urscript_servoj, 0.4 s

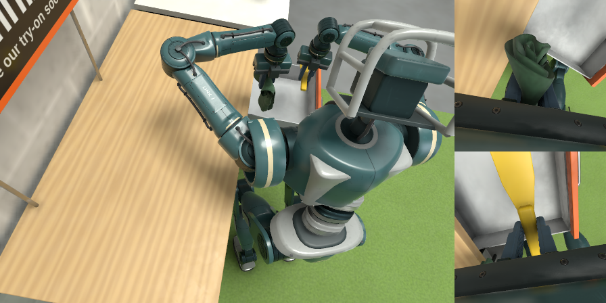R joints 88 31 -78 106 92 -100 97, 420 -88 228, 0 2 -100, -37 -93 -1, 21. L joints 110 35 -92 117 109 -92 79, 358 95 275, -1 1 -100, -5 -100 -1, 20. Torso joints 254. Base. Camera -257 414 1002, 45 -17 -88, -18 -98 9
servoj([1.5420, 0.5379, -1.3618, 1.8512, 1.6050, -1.7497, 1.6893]) # right
rq_move(206) # right
servoj([1.9153, 0.6035, -1.6002, 2.0411, 1.9058, -1.5994, 1.3822]) # left
rq_move(208) # left
set_torso([0.254])
set_base([0.000, 0.000, 0.0000])

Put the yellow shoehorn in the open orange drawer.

servoj([1.4683, 0.5394, -1.4066, 1.8601, 1.5214, -1.6879, 1.6811]) # right
rq_move(254) # right
servoj([1.9154, 0.6034, -1.5995, 2.0416, 1.9058, -1.6002, 1.3773]) # left
rq_move(230) # left
